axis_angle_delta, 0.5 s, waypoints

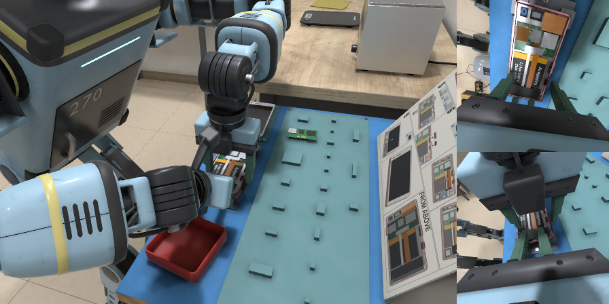R 446 -82 42, -12 80 -58, 99 15 0, 20. L 450 -38 30, -1 0 -100, 99 14 -1, 72. Base. Camera 689 -484 468, -37 70 -61, 89 45 -4

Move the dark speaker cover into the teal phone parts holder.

right position: 0.0 0.0 0.0
left position: 0.0 -0.6 0.1
